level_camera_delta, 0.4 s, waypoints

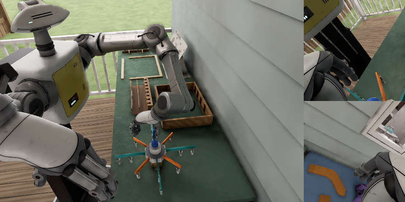R -139 305 196, 0 100 0, 99 0 -17, 104, tips 9 -10 133, 25 112 135, 7 113 135, -11 113 131. L -46 645 639, 0 100 1, 92 0 -40, 72, tips 11 -6 133, 25 -95 136, 6 -95 135, -11 -95 132. Base. Camera 852, -2 59 80, 100 4 0

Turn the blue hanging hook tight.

R500500500500500500500 L470500518499482501501t500500501i500500500m500500500r500500500 B500500500
